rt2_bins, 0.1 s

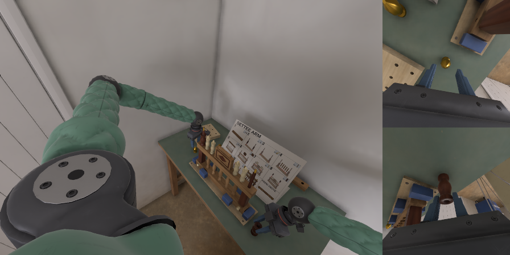R 522 83 72, -36 39 -85, -73 -68 0, 31. L 666 634 84, -1 0 -100, -100 -5 1, 48. Base. Camera 122 70 837, 53 59 -62, 74 -67 0

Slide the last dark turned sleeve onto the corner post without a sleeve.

0 128 128 132 128 128 128 252 128 128 128 128 128 128 143 128 128 128
